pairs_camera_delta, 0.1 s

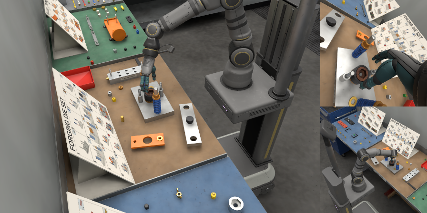R -44 -94 1147, 6 73 69, -42 64 -64, 72, tips 13 -3 105, 20 82 106, 6 82 106. Base. Camera 825, -5 -73 -69

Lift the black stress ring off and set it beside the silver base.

position x=+0 y=+4 z=+4 grip=-1 thumb thumb_x=+0 thumb_y=+0 thumb_z=+0 index index_x=+0 index_y=+0 index_z=+0 middle middle_x=+0 middle_y=+0 middle_z=+0 | base forward=+0 left=+0 turn_left=+0.0
